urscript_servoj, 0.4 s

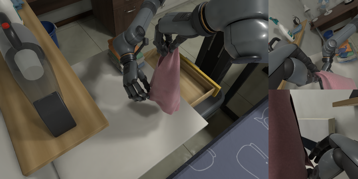R joints 35 12 -33 77 74 -44 0, 604 124 897, -24 71 -66, 82 51 25, 22, tips 17 28 123, 25 65 125, 6 67 124, -14 67 121. L joints 55 62 -33 82 -71 79 137, 571 161 1144, -4 -12 -99, -34 93 -10, 0, tips 15 -40 124, 24 -52 125, 6 -50 126, -13 -47 121. Torso joints 688. Base. Camera 879 423 1496, -34 -47 -82, -81 58 0
servoj([0.6029, 0.2044, -0.5726, 1.3386, 1.2959, -0.7653, 0.0027]) # right
rq_move(198) # right
set_thumb([0.017, 0.028, 0.123]) # right
set_index([0.025, 0.065, 0.125]) # right
set_middle([0.006, 0.067, 0.124]) # right
set_ring([-0.014, 0.067, 0.121]) # right
servoj([0.9566, 1.0842, -0.5741, 1.4237, -1.2354, 1.3874, 2.3957]) # left
rq_move(255) # left
set_thumb([0.015, -0.040, 0.124]) # left
set_index([0.024, -0.052, 0.125]) # left
set_middle([0.006, -0.050, 0.126]) # left
set_ring([-0.013, -0.047, 0.121]) # left
set_torso([0.688])
set_base([0.000, 0.000, 0.0000])

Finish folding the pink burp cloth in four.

servoj([0.6150, 0.2153, -0.6107, 1.3306, 1.3149, -0.7307, 0.0049]) # right
rq_move(195) # right
set_index([0.025, 0.066, 0.125]) # right
servoj([0.9564, 1.0846, -0.5736, 1.4232, -1.2347, 1.3878, 2.3948]) # left
set_thumb([0.019, -0.066, 0.114]) # left
set_index([0.023, -0.036, 0.119]) # left
set_middle([0.006, -0.043, 0.122]) # left
set_ring([-0.012, -0.047, 0.121]) # left
set_base([0.000, 0.000, 0.0003])
